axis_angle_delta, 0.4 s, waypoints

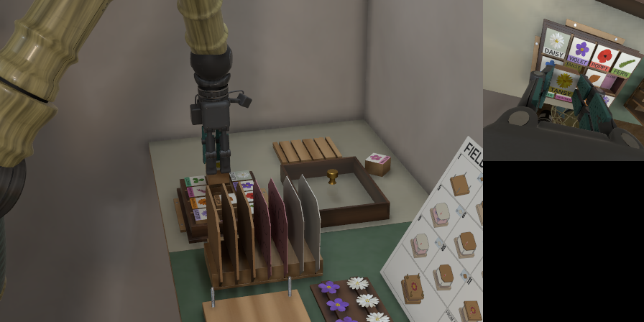R 660 -129 101, 0 1 -100, -60 -80 -1, 45. Base. Camera -394 -1237 832, 64 63 -43, 69 -73 -4

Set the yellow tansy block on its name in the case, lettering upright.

position: -0.6 -2.0 -1.3; rotation: -0.77 0.14 0.62 0.8; gripper: 3.5
